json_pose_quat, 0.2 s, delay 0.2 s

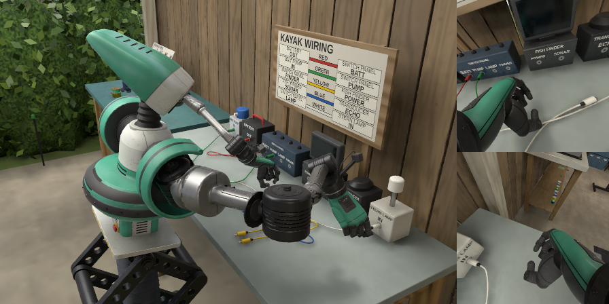R 514 -363 119, 38 19 -90, -1 -98 -21, 12, tips 17 28 106, 17 67 107, 6 43 74, -10 40 66, -21 39 60. L 522 71 40, 11 -35 -93, -95 -30 0, 13, tips 17 -27 106, 17 -67 108, 7 -43 74, -10 -40 66, -21 -39 60. Base. Camera -256 -1034 805, 43 80 -42, 88 -48 -1
{"right": {"position": [0.514, -0.363, 0.119], "rotation": [0.101, -0.976, 0.023, -0.194], "gripper": 0.012, "thumb": [0.017, 0.028, 0.106], "index": [0.017, 0.067, 0.107], "middle": [0.006, 0.043, 0.074], "ring": [-0.010, 0.040, 0.066], "little": [-0.021, 0.039, 0.060]}, "left": {"position": [0.522, 0.071, 0.040], "rotation": [0.113, 0.792, -0.581, 0.150], "gripper": 0.013, "thumb": [0.017, -0.027, 0.106], "index": [0.017, -0.067, 0.108], "middle": [0.007, -0.043, 0.074], "ring": [-0.010, -0.040, 0.066], "little": [-0.021, -0.039, 0.060]}, "base": [0.000, 0.000, 0.000]}

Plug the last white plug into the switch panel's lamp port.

{"right": {"position": [0.514, -0.362, 0.120], "rotation": [0.100, -0.976, 0.023, -0.194], "gripper": 0.013, "thumb": [0.018, 0.027, 0.106], "middle": [0.006, 0.044, 0.074], "ring": [-0.010, 0.040, 0.065]}, "left": {"position": [0.522, 0.072, 0.040], "rotation": [0.114, 0.792, -0.581, 0.151], "thumb": [0.017, -0.027, 0.107], "middle": [0.007, -0.044, 0.074], "ring": [-0.010, -0.040, 0.065], "little": [-0.021, -0.039, 0.059]}, "base": [0.000, -0.074, 0.000]}
